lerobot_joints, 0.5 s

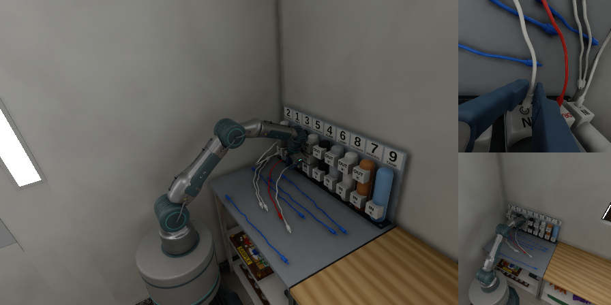R joints -1 45 71 27 62 -10, 717 118 68, 7 41 -91, 1 91 41, 12. Torso joints 38. Base. Camera -30 -898 867, 33 82 -48, 89 -43 -13
{"j1.pos": -1.5, "j2.pos": 44.5, "j3.pos": 71.5, "j4.pos": 27.3, "j5.pos": 61.7, "j6.pos": -10.1, "grip.pos": 14, "t1.pos": 37.9, "forward.pos": 0.0, "left.pos": 0.0, "turn_left.pos": 0.0}

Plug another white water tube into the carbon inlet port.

{"j1.pos": -1.4, "j2.pos": 45.2, "j3.pos": 70.1, "j4.pos": 27.2, "j5.pos": 62.3, "j6.pos": -9.7, "grip.pos": 11, "t1.pos": 37.9, "forward.pos": -0.1, "left.pos": 0.0, "turn_left.pos": 0.0}
